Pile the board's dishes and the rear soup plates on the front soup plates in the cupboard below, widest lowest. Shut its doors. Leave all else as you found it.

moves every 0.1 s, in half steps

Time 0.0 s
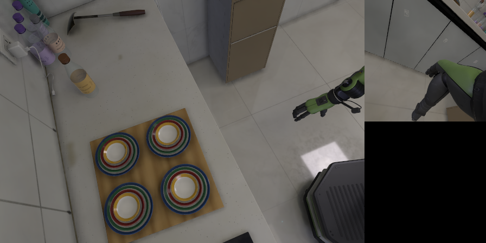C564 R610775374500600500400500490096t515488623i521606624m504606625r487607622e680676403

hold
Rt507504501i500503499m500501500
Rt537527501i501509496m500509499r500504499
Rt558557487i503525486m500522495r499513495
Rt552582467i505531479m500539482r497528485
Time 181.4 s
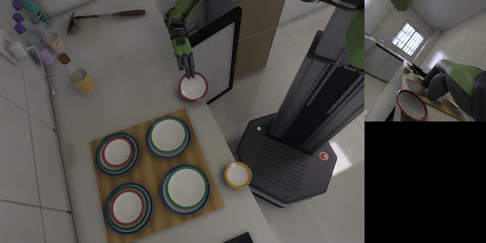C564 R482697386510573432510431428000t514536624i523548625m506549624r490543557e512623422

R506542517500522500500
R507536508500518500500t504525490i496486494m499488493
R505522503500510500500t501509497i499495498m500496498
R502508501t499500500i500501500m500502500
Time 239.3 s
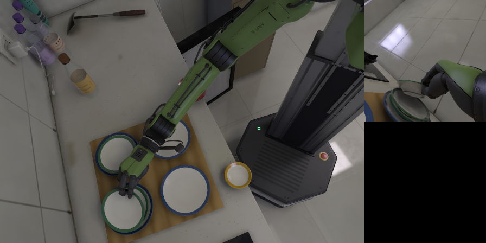C564 R435691280459562433468421448000t513540624i525551626m506555626r490543555e508653373

R508536507
R503532502502502501500t510526488i495486494m499485492
R502518501t503509497i500494498m500496498
Rt499500500i502500500m500502501
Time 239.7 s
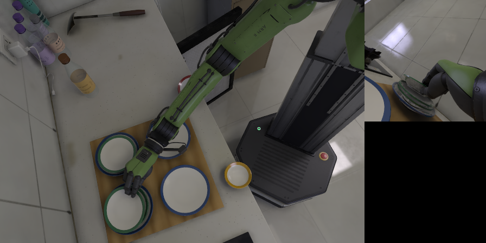C564 R436697281458562433468421448000t515539624i522553626m507553625r490543555e510655370

R500500500t498498500i502501500m499504501
R500500500t499498499i501503499m500505500
Rt500497499i501504499m499505500
Rt501495500i500509500m500505500r500498505
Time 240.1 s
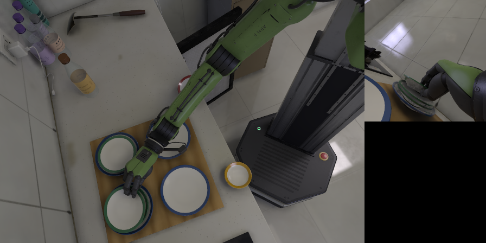C564 R436698281458562433468421448005t514536624i524554626m506557625r490543555e510655370

Rt501495500i499507500r500499505
Rr500500507
Rt501499500r500499506
Rt501500499
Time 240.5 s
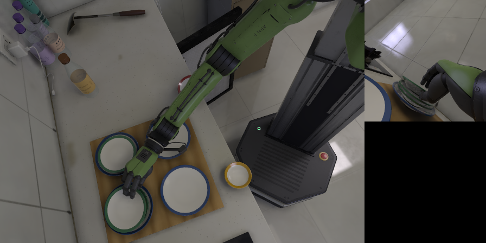C564 R436698281458562433467421448017t514529625i524561625m506561626r490542563e510655370

Rt501501499r500498503
Rt501502499
Rt501503500r500500501
Rt501504500
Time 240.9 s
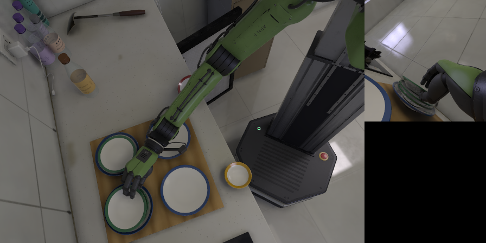C564 R436698281458562433467421448018t515529624i524561625m506561626r490540566e510655370

Rt500499500i500504500m500504500
R505496507500498500500t500498500
R509494517500496500500t500497500
R514490524501494498500
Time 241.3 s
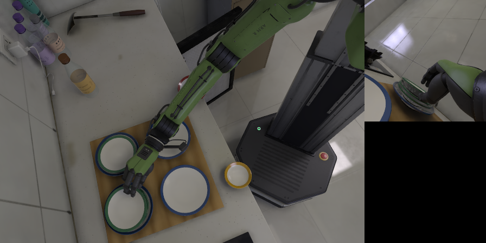C564 R438697284460562433468421447024t515526625i524565625m506565626r490540566e510654373

R513482526504494498500
R508462526510494494500
R497442526514498492500t500501500
R468450535519508488500
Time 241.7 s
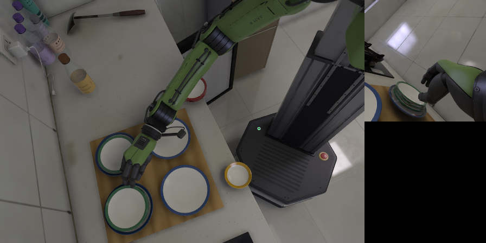C564 R438688290465569437466428440024t516527624i524565625m506565626r490540566e507649385

R438474548521520487500
R418494554521530487500
R411506555520538486500
R412510553516544484500
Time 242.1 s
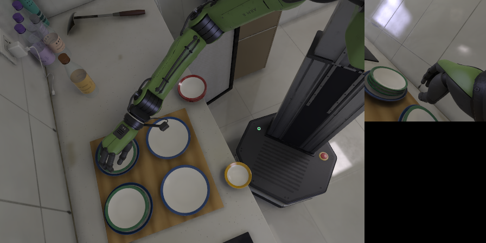C564 R421688302461582458444442440023t516527624i524565625m506565626r490540566e499640389

R418510550514548483500
R430508541512544486500
R448506530510536490500
R470504515506520494500
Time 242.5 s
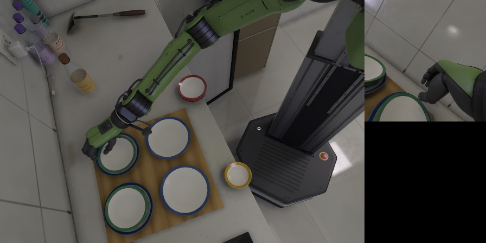C564 R408690311459588476424453456023t516527624i524565625m506565626r490540566e496639385

hold
hold
R500498500500500500500
hold
R498500496
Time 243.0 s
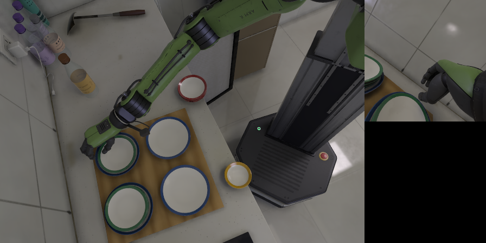C564 R407690311459588477423453456023t516527624i524565625m506565626r490540566e495640384

R492506486500502500500
R484514472500504500500
R475522456500504500500
R471528446500504500500
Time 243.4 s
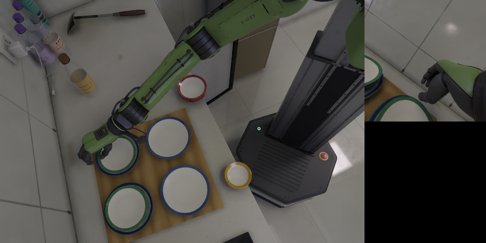C564 R404692307459588477422453458023t516527624i524565625m506565626r490540566e496643374

R472530452
R479528465
R490528481
R500524496500498500500
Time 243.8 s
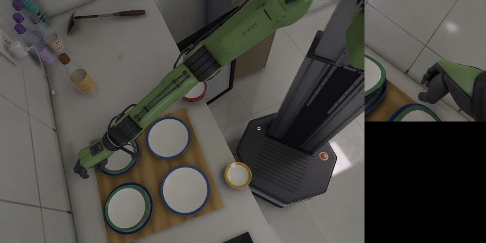C564 R399699298459588478422453459023t516527624i524565625m506565626r490540566e495643358

R505516507
R508508514500498500500
R513506517500498500500
R515506518500496500500
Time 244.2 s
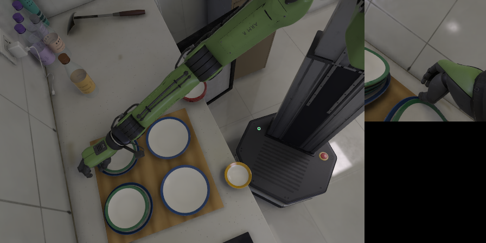C564 R401702299459588477422453458022t516528624i524565625m506565626r490540566e496644360

R515506518t499499500
R515508518500496500500
R516508521500496500500
R514504520t499496501
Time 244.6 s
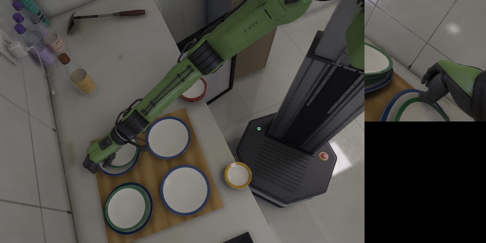C564 R404703304460588476424453455020t515530624i524565625m506565626r490540566e497646366

R509484512
R505462507t499496501
R519452523498492503500
R539454545497482505500t500501500
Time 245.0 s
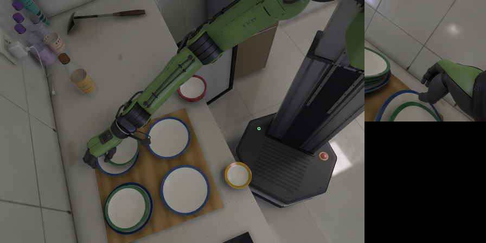C564 R407697307459588475425452454024t515527625i524565625m506565626r490540566e497644377

R552464558497468505500
R554476559495458504500
R548490553496454502500
R544496548496454502500
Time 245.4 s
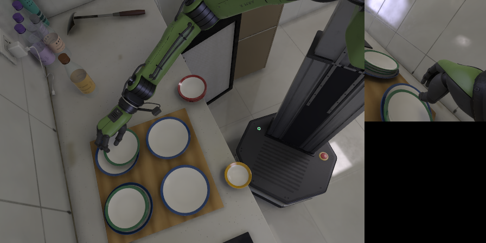C564 R416691318464586464439449439023t515528625i524565625m506565626r490540566e496632397

R541500549496456502500
R541498549497460501500
R540498546497464501500
R534498538497472501500
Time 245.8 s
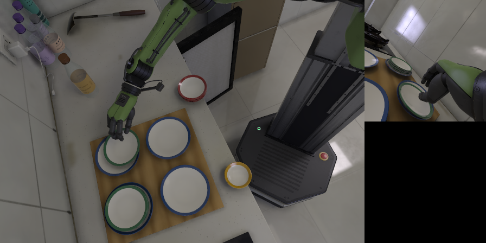C564 R427691329477584452464446423023t515528625i524565625m506565626r490540566e494624404

R520498521497484501500
R508498507
hold
hold
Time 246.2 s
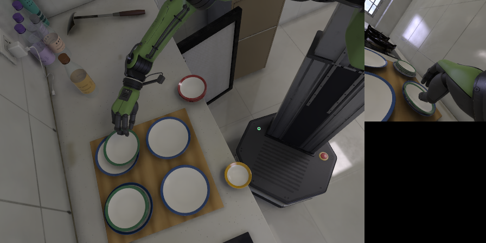C564 R429691331481584449470445422023t515528625i524565625m506565626r490540566e494623405

hold
R497514512491500504500
R497530526480502507500
R496538530476506509500
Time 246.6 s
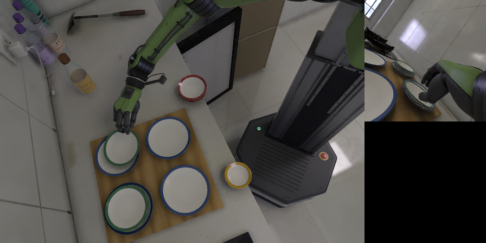C564 R428695335477578442471437428023t515528625i524565625m506565626r490540566e497629403

R498540524475508511500
R498538508482512508500
R495534493491514504500
R494526483496512502500
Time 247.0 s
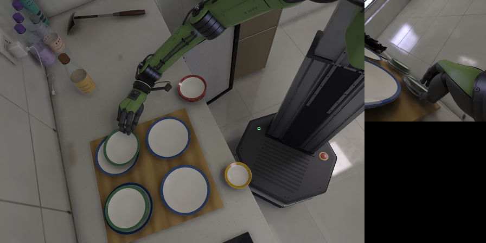C564 R427702335468569435469428438023t515528625i524565625m506565626r490540566e501640393

R494520483499510502500
R495512488
hold
hold
Rt500505500i500496500m500495500
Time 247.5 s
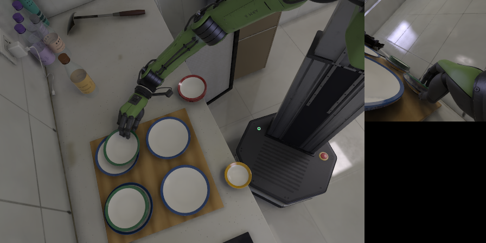C564 R426704333466569436467428439023t515528625i524565625m506565626r490540566e501642390

Rt500506500i500495500m500494500
Ri500495500m500494500
Rt500505500i500495500m500494500
R500500500500500500500t500505500i500495500m500494500
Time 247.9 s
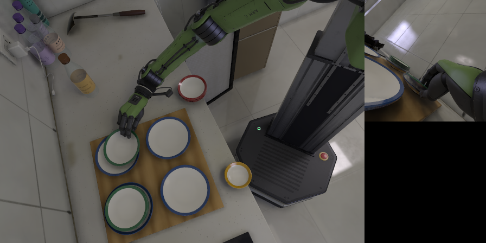C564 R426704333466569436467428439012t515533625i524560625m506559626r490540566e501642390

Rt500505500i500495500m500494500
Rt500505500i500494500m500494500
Rt500506500i500494500
Rt500507498i499497499m500496498
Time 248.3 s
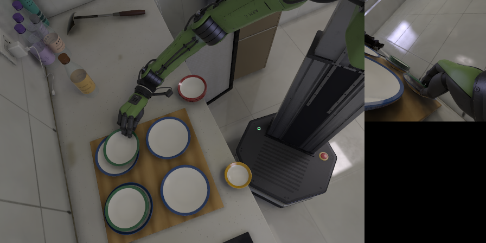C564 R426704333466569436467428439001t515538625i524555626m507554627r490540566e501642390

Rt502520492i498492496m499490494r500500498
Rt504531484i496486493m498484490r500500497
Rt505534481i496484492m498483489
Rt504534481i496483492m498482489r500500497
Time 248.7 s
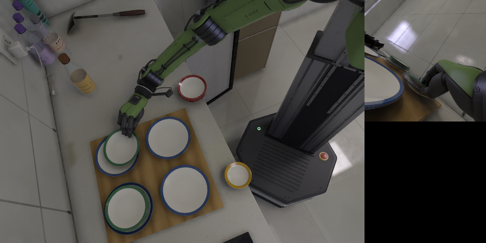C564 R426704333466569436467428439000t515540624i523553625m507553626r490540563e501642390

Rt504534482r500500497
hold
Rr500500497
hold
R500496500r500501497
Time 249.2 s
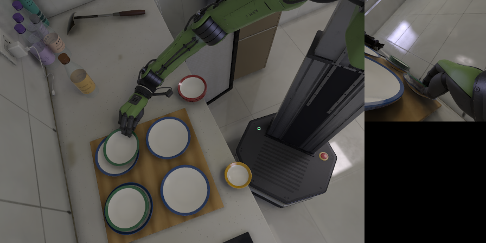C564 R426704333466569436467428439000t514540624i521553625m505552625r490540559e501642389

R498478499496494502500
R498454499491486504500
R498438496484482507500r500501498
R499430490479482509500
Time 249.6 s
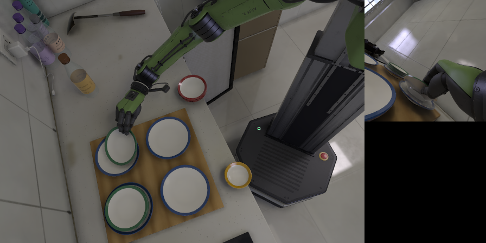C564 R426696333469564429475423441000t515541624i521555626m505553626r490541557e499640391

R498430471479484509500t504532484m499481489
R502438448480486507500
R507450423488490505500
R512462407497496501500
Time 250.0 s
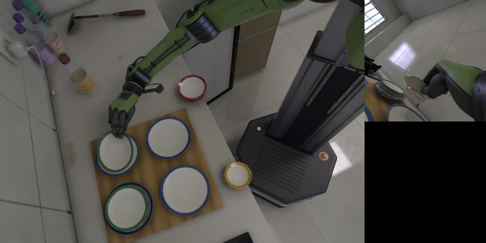C564 R427683322475553419484415450000t515542624i521555626m506553626r490542556e497638389

R514468400505502499500
R518472397508506498500
R518472397506512497500
R515472398505516499500
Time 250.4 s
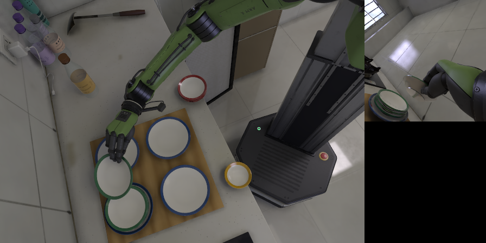C564 R430676300473557422481418447000t515542624i521555626m506553626r490542556e498639389

R516474401505520499500
R517476406506522497500
R514478423506520497500t503531484i498481491m498480487r499501500
R511484441504516498500
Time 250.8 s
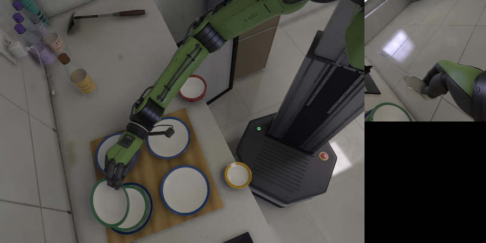C564 R433671281463561430471421446000t515542624i523554626m506553626r490542556e501645383

R506490466i497482492
Ri494488494m498478486
hold
hold
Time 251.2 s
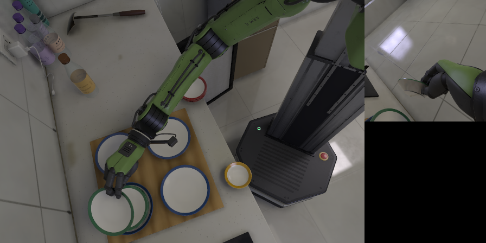C564 R433670277461562432469421447000t513541624i525553625m506555627r489543556e502647380

Rt506531484i495486494
R499502497
R496516491499504502500
R495532485500506500500i496484492
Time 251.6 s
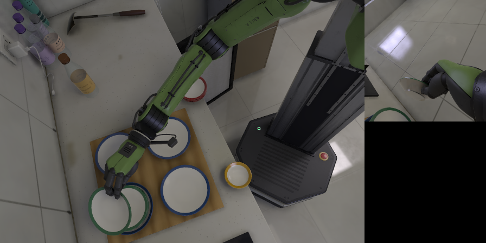C564 R433672277460562432468421447000t513541624i524554626m506554627r489543556e503648379

R496540486500506500500
R499542495
R505540507
R511538520500498500500
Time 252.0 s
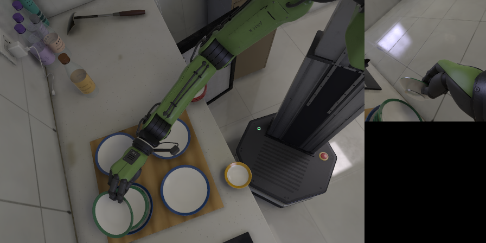C564 R433681276458562433467421448000t513541624i523554625m506554627r489543556e506651373

R514538524500496500500
R513538521
R510538515t507531484m499477485
R507538511
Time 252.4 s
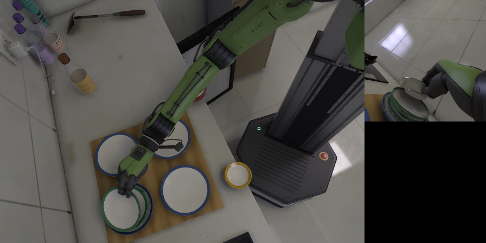C564 R435689280459562433468421447000t513541624i523554625m506554627r489543556e508653374

R506534506
R503528502500502500500t504524489i498488495m499483490
R502516501t501509497i499496498m500494497
R500506500t499500500i500501500m500501501
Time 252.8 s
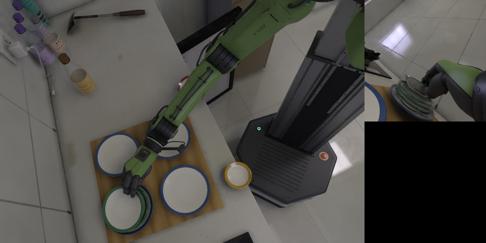C564 R436695281459562433468421448000t514540624i524553625m506553626r489543556e510654371

Rt499499499i500503500m500503500
Rt500498499i500504500m500504500
Rt500497499i500505500m499505499
Rt501495500i500505500m500507499r500498504
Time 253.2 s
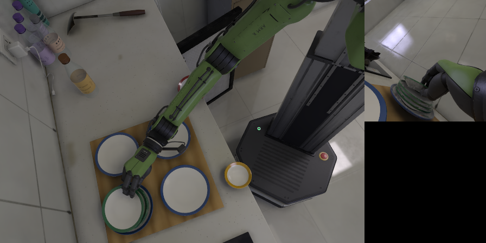C564 R436696281459562433467421448006t514536624i524557625m506557626r489543556e510654371

Rt501495500m500505499r500499505
Rt501496500r501499505
Rt501498500m501500500r501499506
Rt501500500m500499500
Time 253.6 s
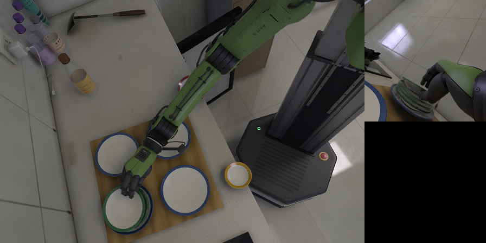C564 R436696281459562433467421448017t515529624i524561625m506562625r490542561e510654371

Rt501502500r500499504
hold
Rt500504499
hold
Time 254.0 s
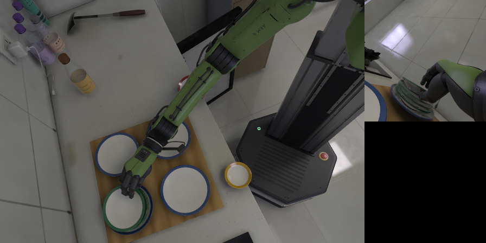C564 R436696281459562433467421448016t515529625i524561625m506561625r490540566e510654371

R502498501t500499499i500505500m500505500
R505496507500498500500
R508494514500496500500t500497500
R511490520503494499500
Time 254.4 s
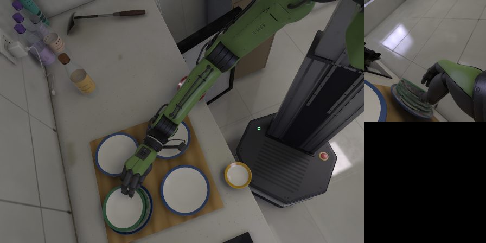C564 R437695283460562432468421447023t515527624i524565625m506566625r490540566e509654374

R512486523504494498500
R509468524507494495500
R510450527510494494500t500501500
R514450547512486495500
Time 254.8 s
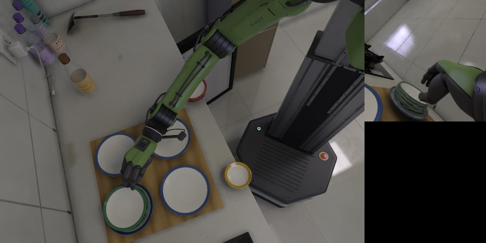C564 R439688288465567434468425441024t515527624i524566625m506566625r490540566e507649385

R519466571509476496500
R523486589504468498500
R523504596501464498500
R524512599501466498500
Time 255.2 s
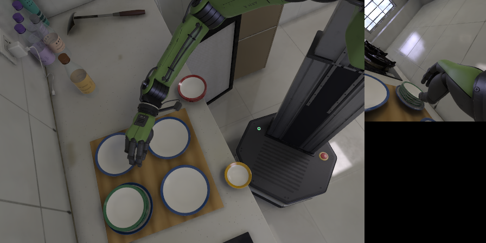C564 R444685306480570431481429433023t515528624i524566625m506566625r490540566e500635400

R526512600502468501500
R527510598502472501500
R527510601501474498500
R527510601501478498500
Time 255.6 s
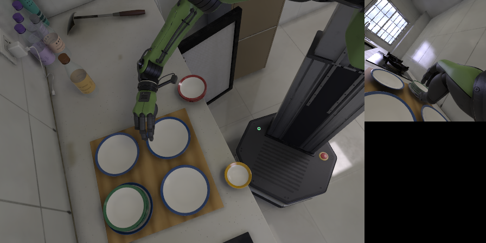C564 R450687327496571430496430429023t515528624i524566625m506566625r490540566e498627407

R527510598502480501500
R526510596502484501500
R525510588500488500500
R522508575500492500500
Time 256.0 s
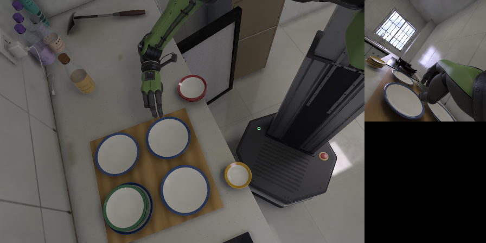C564 R456690347504571430504430429023t515528624i524566625m506566625r490540566e499624410

R517506556
R509502528502498501500
hold
hold
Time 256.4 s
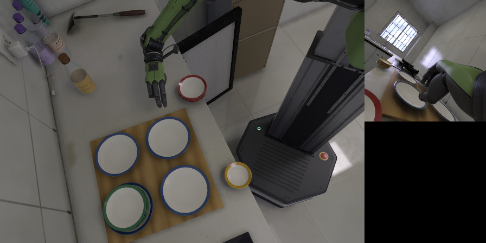C564 R458691355506572431506430428023t515528624i524566625m506566625r490540566e500623412

R501500498500500500500
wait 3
R503500499
hold
hold
R500498500
hold
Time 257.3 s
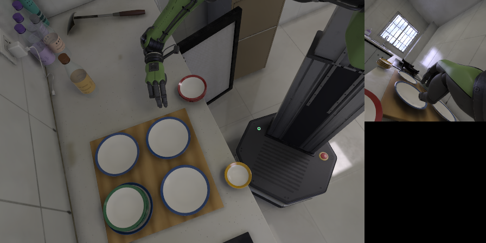C564 R458691355506572431506430428023t515528624i524566625m506566625r490540566e500623412

R503510495503504499500t500502500m500499500
R511528485504508500500t500507499i499498500m500497499r500500498
R516544479509514501500t500502500i500499500m500499500r500500501
R518554476510518499500t500499500r500500501
